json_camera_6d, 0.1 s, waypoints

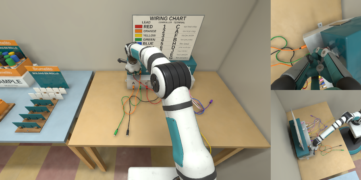R -15 -115 934, 1 47 88, 96 -26 13, 15, tips 0 25 105, 6 -7 147, 0 10 147, 4 -11 124, 23 10 79. Base. Head 0 45. Camera 1557, 0 -71 -71
{"arm": {"position": [-0.015, -0.115, 0.934], "rotation": [-0.286, -0.846, 0.450, 0.958, -0.258, 0.126], "gripper": 0.015, "thumb": [0.000, 0.025, 0.105], "index": [0.006, -0.007, 0.147], "middle": [0.000, 0.010, 0.147], "ring": [0.004, -0.011, 0.124], "little": [0.023, 0.010, 0.079]}, "base": [0.000, 0.000, 0.000], "head": [0.001, 0.785]}

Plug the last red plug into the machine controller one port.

{"arm": {"position": [-0.015, -0.121, 0.939], "rotation": [-0.284, -0.870, 0.403, 0.959, -0.259, 0.118], "gripper": 0.026, "thumb": [0.000, 0.028, 0.099], "index": [0.017, 0.001, 0.150], "middle": [0.013, 0.008, 0.149], "ring": [0.013, -0.016, 0.112], "little": [0.021, 0.007, 0.092]}, "base": [0.000, 0.000, 0.000], "head": [-0.007, 0.791]}
